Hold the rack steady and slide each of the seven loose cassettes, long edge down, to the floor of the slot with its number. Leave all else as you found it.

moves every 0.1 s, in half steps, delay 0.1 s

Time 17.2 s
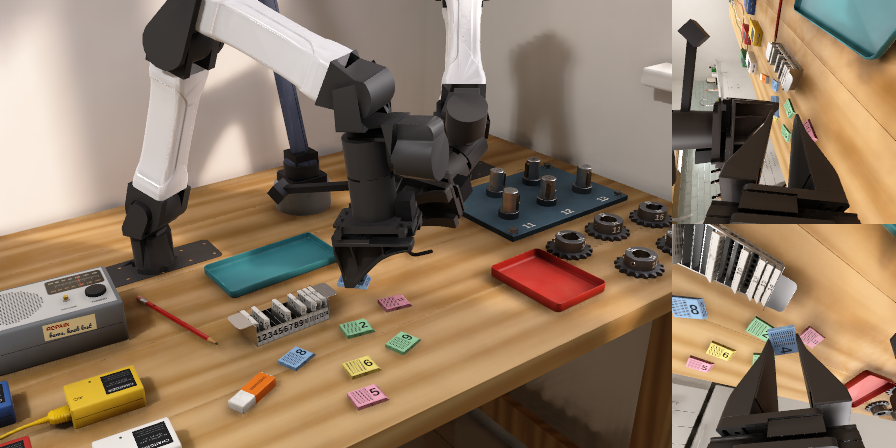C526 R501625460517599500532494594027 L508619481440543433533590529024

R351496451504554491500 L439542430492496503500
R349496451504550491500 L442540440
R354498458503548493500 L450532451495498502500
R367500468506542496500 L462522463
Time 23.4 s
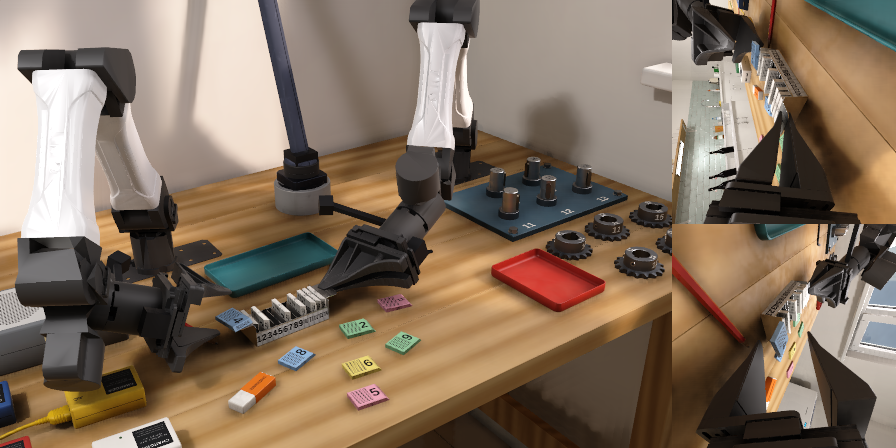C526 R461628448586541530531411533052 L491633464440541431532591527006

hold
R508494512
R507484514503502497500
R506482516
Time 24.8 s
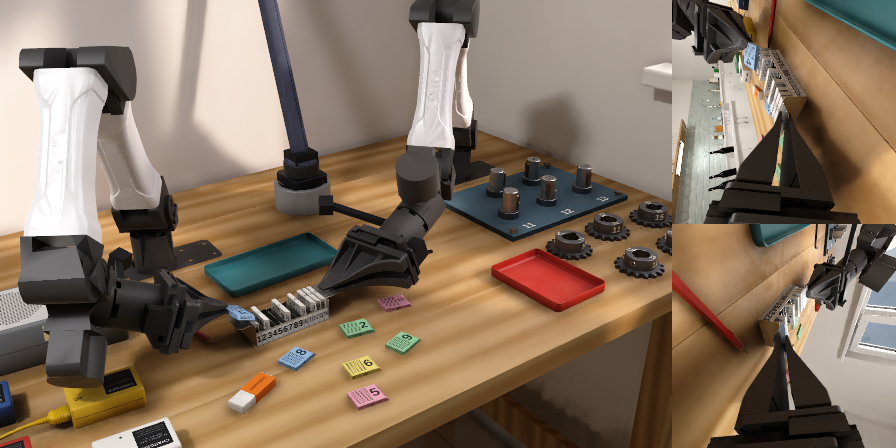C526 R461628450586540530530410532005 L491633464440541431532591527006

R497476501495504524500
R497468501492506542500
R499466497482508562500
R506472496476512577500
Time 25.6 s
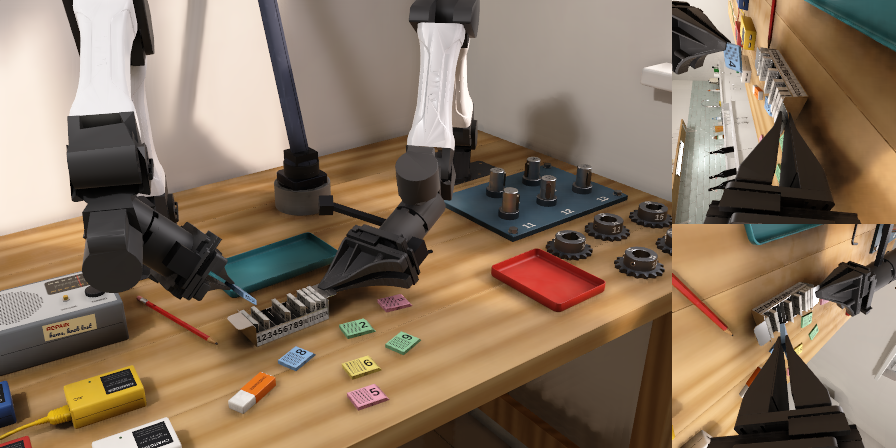C526 R465619450565573519560435547005 L491633464440541431532591527006

R519494487451530597500
R515498496455526594500
R515500500459520589500
R518498499467512568500
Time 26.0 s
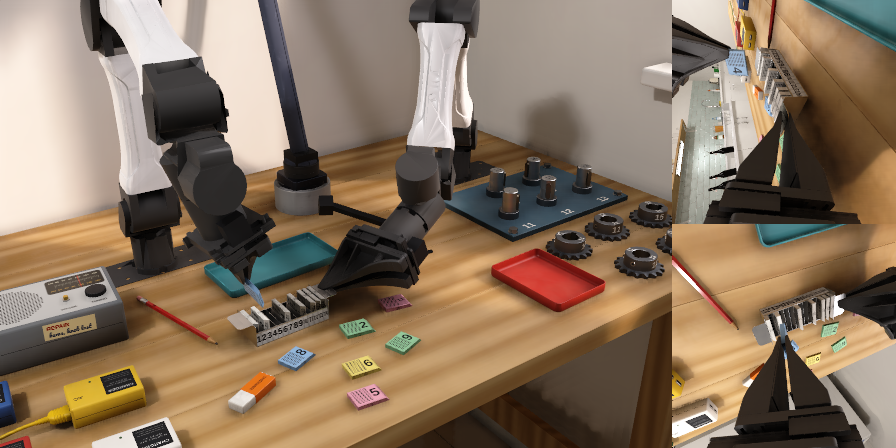C526 R470620453529596501581475554005 L491633464440541431532591527006

R517498501477504546500
R507514503488502530500
R499526506497502521500
R494524504
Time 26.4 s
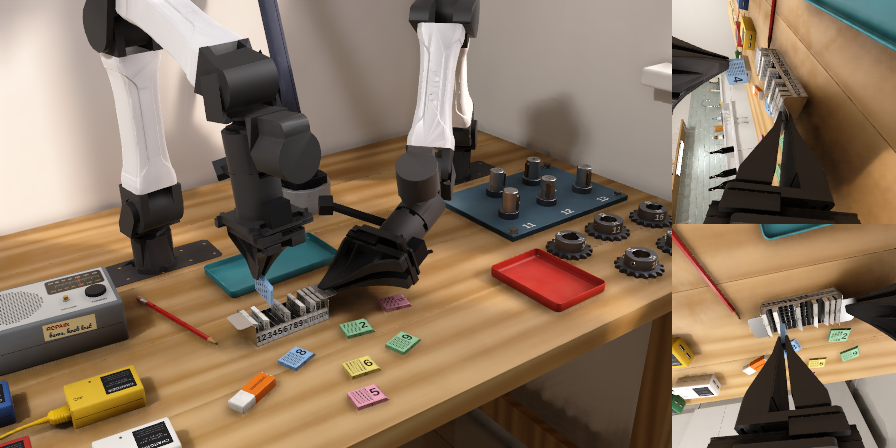C526 R474620454513599491583494556005 L491633464440541431532591527006

hold
hold
hold
hold
hold
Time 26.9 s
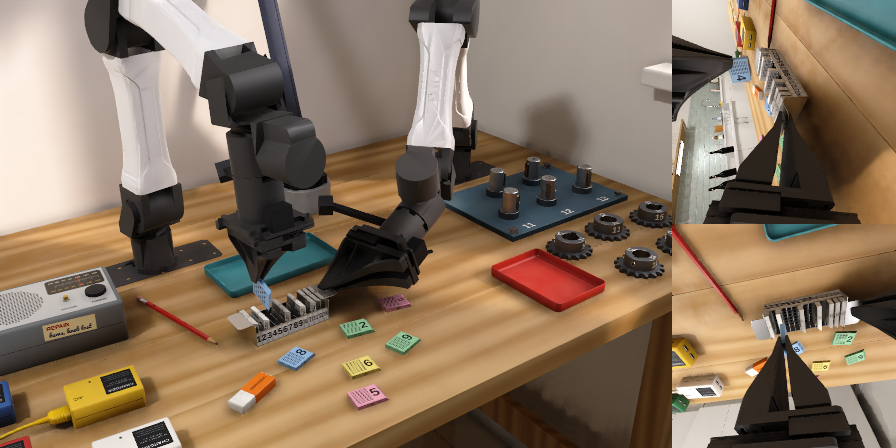C526 R473620454511599491583496555005 L491633464440541431532591527006

R500520504502502505500
R499528506504502506500
R503534508505502509500
R503540508
R504544506
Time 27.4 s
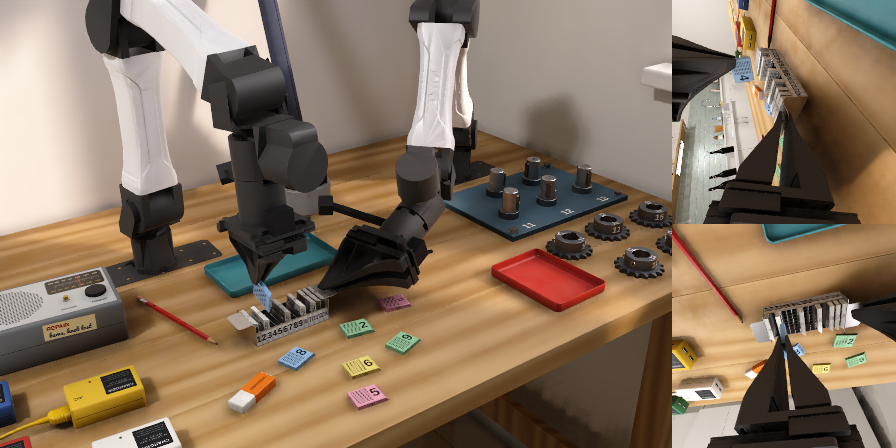C526 R473622455509599492583497555005 L491633464440541431532591527006

R505544504
R502540501
R500536500
R499530502
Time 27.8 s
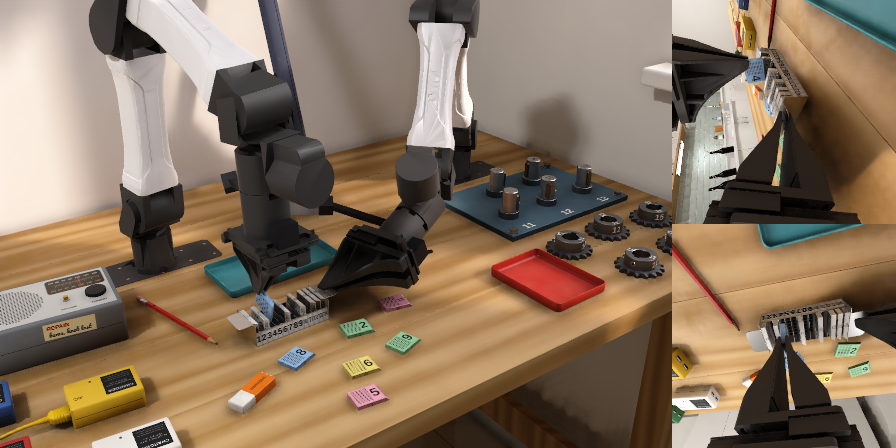C526 R474626455508599493584497555005 L491633464440541431532591527006

R498526504500502504500
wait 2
R491518491
R487516481496500505500
R490510473485500500500
R496504470472498494500
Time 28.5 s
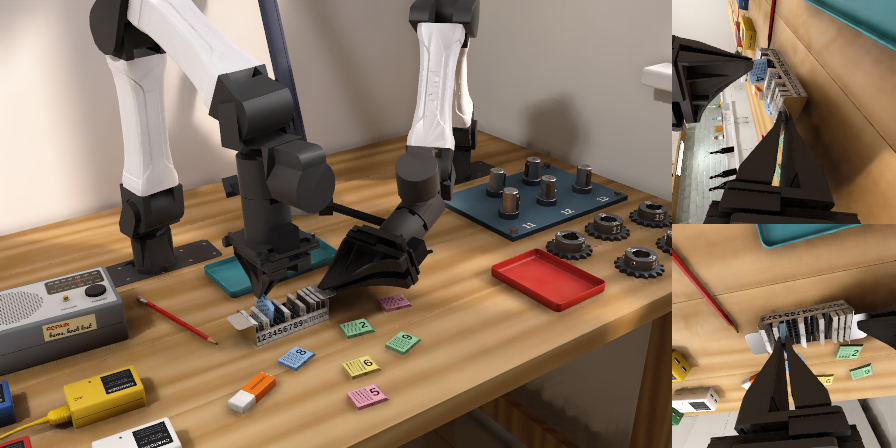C526 R473627455508599493584498554005 L491633464440541431532591526006

R505504469463500485500
R514506469455504477500
R517506477455504473500
R514504484460504473500
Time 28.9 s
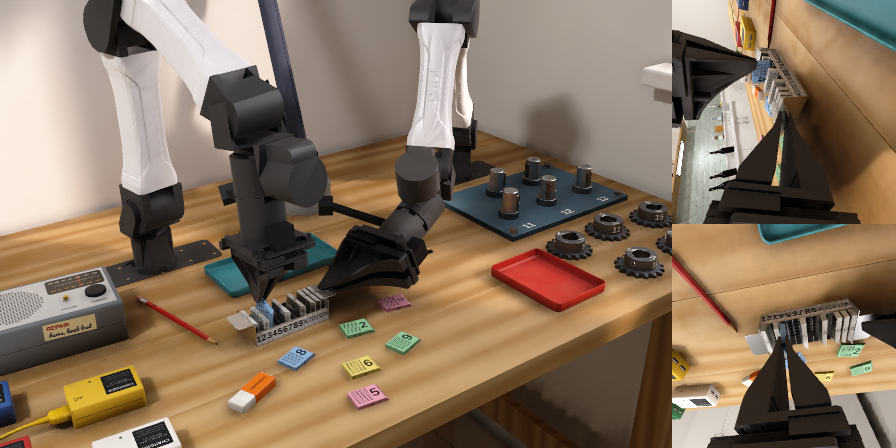C526 R473628455514598483583498555005 L491633464440541431532591526006

R505506494468504479500
R498508504480502486500
R498508504
hold
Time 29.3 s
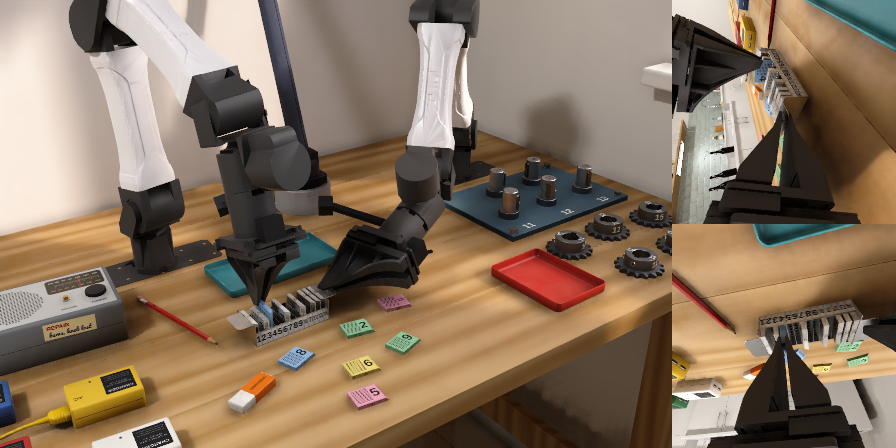C526 R473629455521594474583497555005 L491633464440541431532591526006

hold
hold
R500498500496502498510
R501492498498502499508
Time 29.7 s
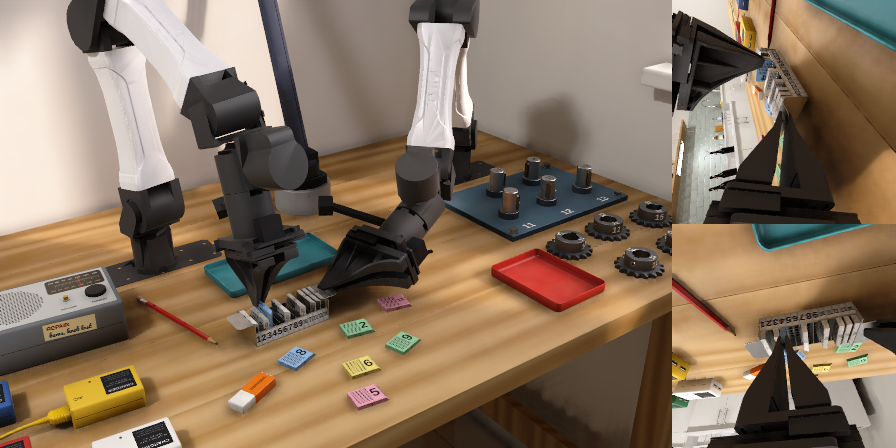C526 R473630456522594473583497555007 L491633464440541431532591526006

R498480499
R499466502502506501500
R509462504512526499500
R522462504524554496525
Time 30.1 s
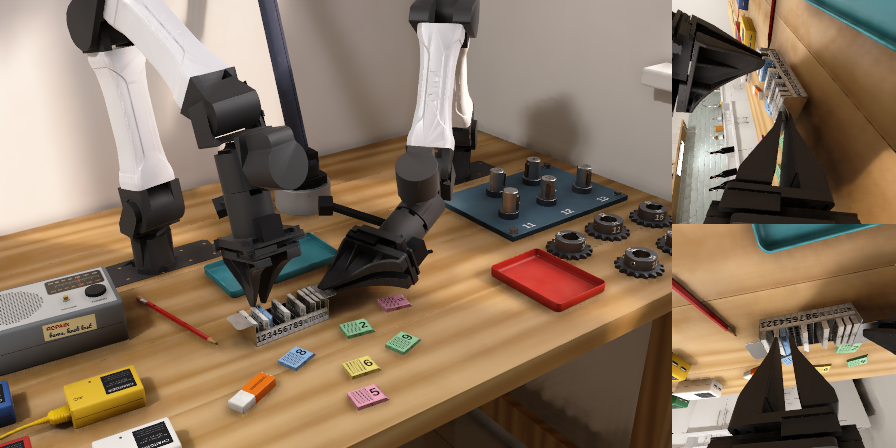C526 R473629456521594474583497555013 L491633464440541431532591526006

R544468500534582489500
R557484500545606488500
R565498503555620486500
R567502502558626485500
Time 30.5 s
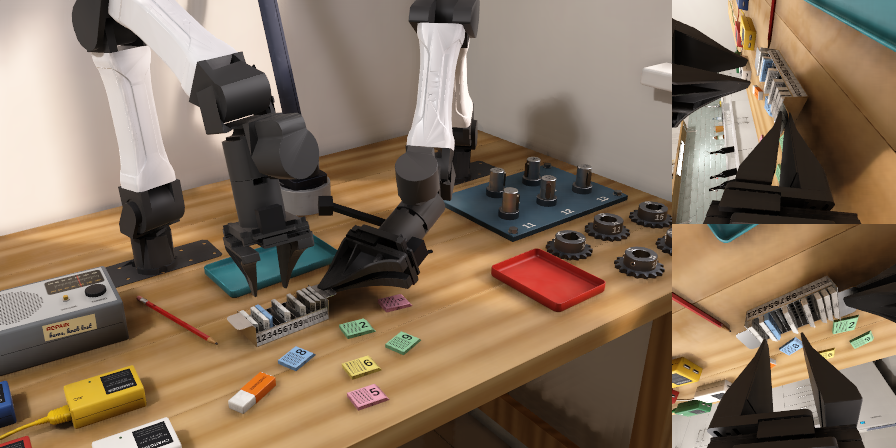C526 R479625455518596479596488525038 L491633464440541431532591526006

R573498498556628484500
R578494494556626484500
R581494491554626483500
R585492486555624481500
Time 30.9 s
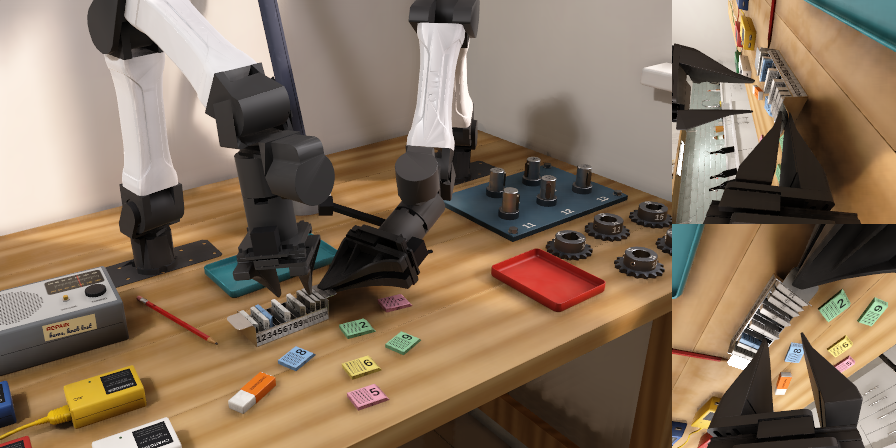C526 R487626454516598492595482474038 L491633464440541431532591526006

R587492483553626480500
R588492481554624478500
R587498487553620480500
R584508494551610484500
